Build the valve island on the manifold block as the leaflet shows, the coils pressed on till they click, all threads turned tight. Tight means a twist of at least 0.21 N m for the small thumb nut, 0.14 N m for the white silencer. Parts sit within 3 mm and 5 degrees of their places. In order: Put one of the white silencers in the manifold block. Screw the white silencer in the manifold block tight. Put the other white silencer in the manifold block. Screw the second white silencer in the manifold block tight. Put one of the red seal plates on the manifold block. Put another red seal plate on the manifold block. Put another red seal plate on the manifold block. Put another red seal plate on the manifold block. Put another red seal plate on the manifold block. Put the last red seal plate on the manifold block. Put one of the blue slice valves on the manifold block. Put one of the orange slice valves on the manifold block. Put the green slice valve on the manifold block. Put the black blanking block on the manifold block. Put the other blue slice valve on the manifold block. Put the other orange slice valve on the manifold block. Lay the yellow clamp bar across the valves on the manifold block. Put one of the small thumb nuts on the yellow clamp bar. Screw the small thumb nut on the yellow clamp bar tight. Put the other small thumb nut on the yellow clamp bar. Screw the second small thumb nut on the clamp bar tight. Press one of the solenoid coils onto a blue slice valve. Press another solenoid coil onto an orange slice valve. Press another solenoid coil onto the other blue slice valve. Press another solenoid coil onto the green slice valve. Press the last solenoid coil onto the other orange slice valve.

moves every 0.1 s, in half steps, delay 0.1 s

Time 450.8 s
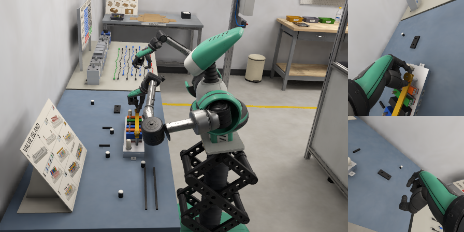C526 R465666745500600500400500491016t517525606i517568608m507544574r490540566l479539559e556661775 L466695672500600500581500442004t501469625i529444626m507456570r490458562l479459557e489676577

Lt500503500i501495500
Lt508507500i494492500
Lt515508500i486492500
Lt516506499i484494500
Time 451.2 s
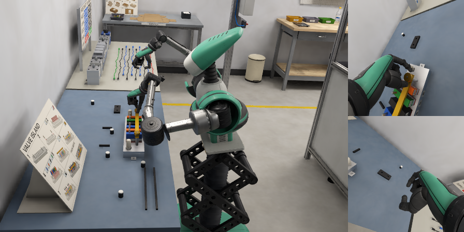C526 R464667745500600500400500491016t517525606i517568608m507544574r490540566l479539559e556661775 L466695672500600500581500442011t501472625i530437626m507456570r490458562l479459557e489676577

Lt511500499i490501500
Lt505491498i497510498
Lt502484497i502517496
Lt501482497i502517496
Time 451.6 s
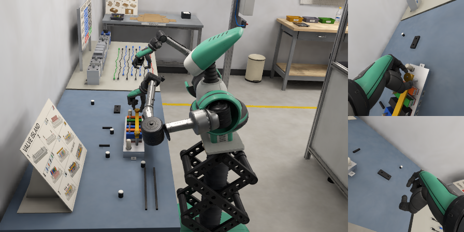C526 R464667745500600500400500491016t517525606i517568608m507544574r490540566l479539559e556661775 L466695672500600500581500442015t516475624i515435626m507456570r490458562l479459557e489676577

L500500500t497484497i503516496
Lt496484496i503516495
Lt496483495i504517494
Lt497482495i504517494
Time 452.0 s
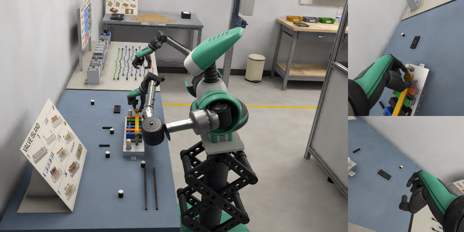C526 R465666745500600500400500491016t517525606i517568608m507544574r490540566l479539559e556661775 L466695672500600500581500442012t514473625i516437626m507456570r490458562l479459557e489676577

Lt498481496i504517495
Lt499480496i503517494
Lt501479497i501517495
Lt503479497i499517495
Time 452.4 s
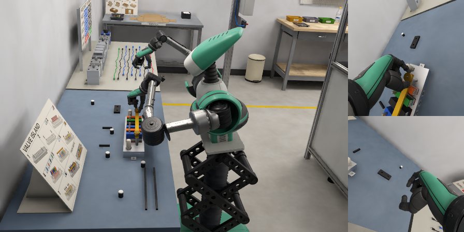C526 R465666745500600500400500491016t517525606i517568608m507544574r490540566l479539559e556661775 L466695672500600500581500442009t506472625i525441626m507456570r490458562l479459557e489676577

Li497516495
Lt496498500i504499500
Lt496501500i505496500
Lt498502500i503494501
